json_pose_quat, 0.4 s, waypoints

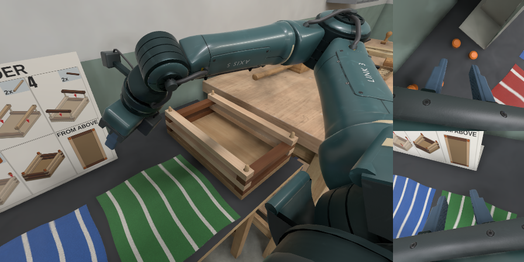R 440 -125 168, 52 28 -80, 47 -88 0, 38. L 600 388 114, 22 -43 -88, -89 -46 1, 38. Base. Head -39 38. Camera 97 -54 425, 61 -50 -61, -63 -78 0
{"right": {"position": [0.440, -0.125, 0.168], "rotation": [0.077, -0.921, -0.232, -0.303], "gripper": 0.038}, "left": {"position": [0.600, 0.388, 0.114], "rotation": [0.133, 0.828, -0.503, 0.211], "gripper": 0.038}, "base": [0.000, 0.000, 0.000], "head": [-0.679, 0.661]}

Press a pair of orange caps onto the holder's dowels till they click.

{"right": {"position": [0.449, -0.066, 0.165], "rotation": [0.111, -0.887, -0.272, -0.357]}, "left": {"position": [0.618, 0.368, 0.076], "rotation": [0.140, 0.819, -0.513, 0.216]}}
